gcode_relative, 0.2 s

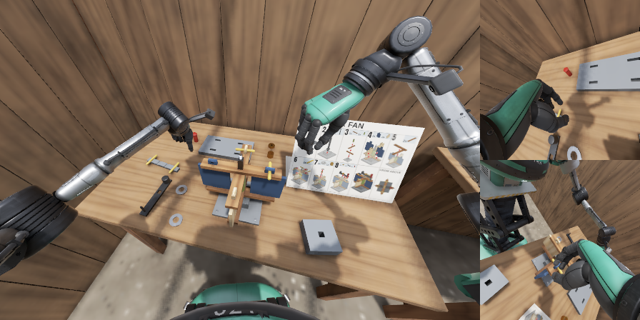R 399 -199 335, 0 0 -100, -23 97 0, 11, tips 15 34 124, 24 60 125, 7 60 125, -10 40 66, -21 39 60. L 617 164 162, 1 -2 -100, -95 -32 0, 13, tips 15 -27 124, 16 -67 125, 6 -44 74, -10 -40 66, -21 -39 60. Base. Head -3 41. Camera 123 -5 591, 68 -4 -73, -6 -100 1

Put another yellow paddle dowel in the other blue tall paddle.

T1 G91 G1 X0.0 Y0.0 Z0.0 A0.0 B0.0 C0.0 S11.4
T2 G91 G1 X-3.9 Y16.8 Z-16.6 A-0.7 B-0.2 C8.5 S13.3
